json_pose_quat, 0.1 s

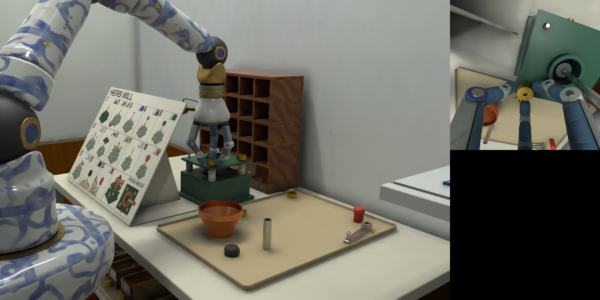R 543 154 944, 0 -1 -100, 98 -19 0, 29, tips 0 -22 146, 19 11 146, -19 11 147. Base. Camera -52 -717 1219, 57 79 -23, 81 -59 1
{"arm": {"position": [0.543, 0.154, 0.944], "rotation": [0.003, 0.772, 0.635, -0.001], "gripper": 0.029, "thumb": [0.000, -0.022, 0.146], "index": [0.019, 0.011, 0.146], "middle": [-0.019, 0.011, 0.147]}, "base": [0.000, 0.000, 0.000]}

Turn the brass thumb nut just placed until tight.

{"arm": {"position": [0.544, 0.154, 0.943], "rotation": [0.003, 0.735, 0.678, -0.004], "gripper": 0.030, "thumb": [0.000, -0.023, 0.147], "middle": [-0.020, 0.012, 0.147]}}
